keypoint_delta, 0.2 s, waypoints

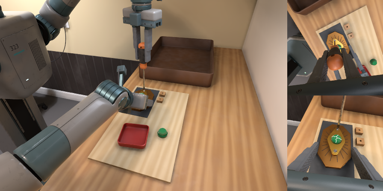R -29 427 561, 24 63 74, 95 0 -31, 88. L -9 263 620, 0 100 1, 81 0 -59, 33. Base. Camera 1256, -1 58 81, 100 2 0

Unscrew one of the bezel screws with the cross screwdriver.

R500500500510500497491500503 L499500502464499511536500487
